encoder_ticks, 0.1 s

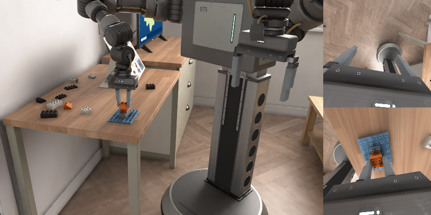R joints 97 33 -119 128 -66 -10 -34, 399 -232 59, 0 0 -100, 58 -82 0, 30. L joints -37 136 44 114 -72 30 150, 459 371 307, 0 0 -100, 0 -100 0, 110. Torso joints 679. Base. Camera 1037 659 516, -64 -66 -40, -73 69 2
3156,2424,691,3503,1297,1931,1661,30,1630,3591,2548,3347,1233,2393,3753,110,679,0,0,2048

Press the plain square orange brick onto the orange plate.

3149,2424,690,3498,1299,1925,1656,0,1630,3591,2548,3347,1233,2393,3753,110,679,0,0,2048
